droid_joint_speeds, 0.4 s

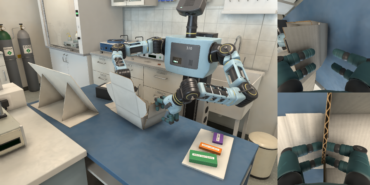R joints 83 38 -100 95 86 -78 -26, 472 -150 882, -6 0 -100, 12 99 0, 0, tips 19 -8 108, 19 6 106, -19 10 107, -19 -5 105. L joints 47 39 -40 90 92 -87 -62, 500 120 967, -7 -64 -77, 10 76 -64, 34, tips 19 25 110, 19 -25 110, -19 -25 109, -19 25 110. Torso joints 719. Base. Camera 1176 582 1407, -69 -62 -38, -67 74 1

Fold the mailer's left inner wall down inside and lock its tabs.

[0.00, -0.01, 0.00, -0.02, 0.01, -0.01, -0.01, 1.00, 0.000, 0.003, 0.000, 0.000, -0.004, -0.003, 0.000, -0.005, -0.003, 0.000, 0.003, 0.000, 0.04, -0.17, -0.09, 0.06, -0.12, 0.06, 0.20, 0.70, 0.000, 0.000, 0.000, 0.000, 0.000, 0.000, 0.000, 0.000, 0.000, 0.000, 0.000, 0.000, 0.000, 0.000, 0.000, 0.000]
